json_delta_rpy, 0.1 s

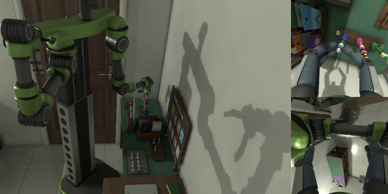R 188 -404 1703, -23 36 -90, 56 -71 -42, 126, tips 0 -75 146, 12 74 147, -12 74 147. L 132 607 890, 19 -16 -97, -73 64 -25, 18, tips 0 18 145, 12 -17 147, -12 -17 146. Base. Camera 1021 -940 2165, -42 71 -56, 83 55 9

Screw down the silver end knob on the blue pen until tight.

{"left": {"position": {"x": -0.5, "y": -2.0, "z": -0.1}, "rotation": {"roll": 0.1, "pitch": -0.1, "yaw": 12.2}}}
